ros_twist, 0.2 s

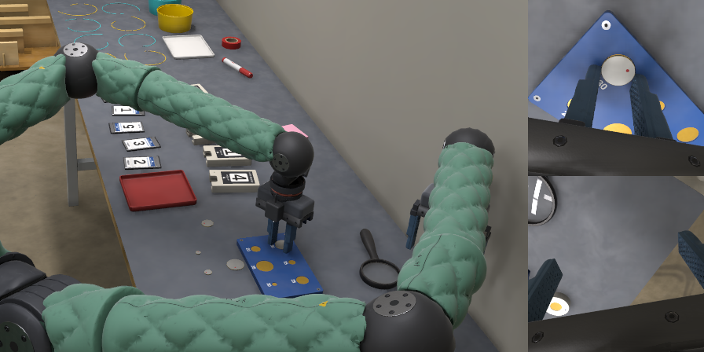R 644 -660 147, 0 0 -100, 0 -100 0, 110. L 645 -334 24, 0 0 -100, -13 -99 0, 29. Camera -557 -920 984, 76 40 -52, 51 -85 9

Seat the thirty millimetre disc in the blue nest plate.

right_twist: {linear: {x: 0.000, y: 0.000, z: 0.000}, angular: {x: 0.00, y: 0.00, z: 0.00}}
right_gripper: {position: 0.110}
left_twist: {linear: {x: 0.000, y: 0.001, z: 0.000}, angular: {x: -0.02, y: 0.00, z: 0.00}}
left_gripper: {position: 0.044}
